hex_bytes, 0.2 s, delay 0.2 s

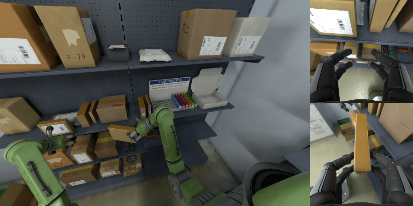R -135 511 377, -70 70 13, 17 0 99, 27, tips 18 -20 147, 18 23 147, -18 22 146, -18 -21 146. L -529 558 361, -19 73 66, 96 0 28, 45, tips 18 30 147, 18 -31 147, -18 -31 147, -18 31 147. Base. Head -14 37. Camera 1652, 0 60 80, 100 0 0

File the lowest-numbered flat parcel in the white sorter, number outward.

85D9B865D69A85A90CE7F8008008008008008008008008008008008008008047FC800800800A3F800800800800800800800800800800800800800800800800800
